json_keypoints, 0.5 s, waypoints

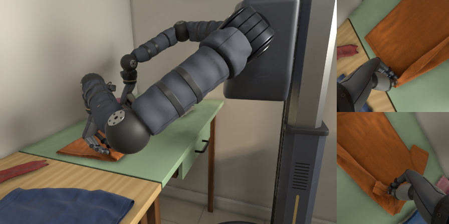R 521 -96 866, -54 -16 -82, 79 22 -57, 0, tips 17 42 125, 22 54 127, 8 52 126, -12 47 122, -27 49 109. L 482 193 838, -57 -1 -82, -82 -1 57, 0, tips 13 -39 124, 22 -50 125, 2 -50 125, -13 -47 122, -28 -49 109. Base. Camera 35 823 1201, 33 -89 -31, -94 -34 -4
{"right": {"points": [586.4, -76.9, 965.0, 513.2, -97.9, 871.7, 529.1, -93.5, 860.4], "thumb": [17.5, 42.1, 125.4], "index": [22.4, 53.5, 126.6], "middle": [8.2, 51.6, 126.1], "ring": [-12.5, 46.6, 122.0], "little": [-27.2, 48.8, 109.3]}, "left": {"points": [550.8, 193.6, 936.6, 473.8, 192.8, 844.0, 490.2, 192.9, 832.5], "thumb": [13.2, -39.4, 124.0], "index": [21.8, -49.8, 125.5], "middle": [2.5, -49.7, 125.2], "ring": [-12.5, -47.2, 122.0], "little": [-27.8, -48.9, 109.3]}, "base": [0.0, 0.0, 0.000]}

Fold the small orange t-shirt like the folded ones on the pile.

{"right": {"points": [627.2, -65.4, 920.6, 546.8, -97.9, 837.0, 560.7, -92.3, 823.8], "thumb": [21.6, 86.3, 99.3], "index": [19.0, 26.8, 112.8], "middle": [5.0, 38.3, 117.9], "little": [-27.1, 48.8, 109.3]}, "left": {"points": [572.9, 193.7, 918.2, 485.6, 192.8, 835.3, 500.5, 192.9, 822.0], "thumb": [20.8, -80.2, 99.1], "index": [17.9, -25.5, 112.4], "middle": [5.2, -38.0, 118.2], "ring": [-12.5, -47.8, 121.9]}, "base": [0.3, 0.0, 0.001]}
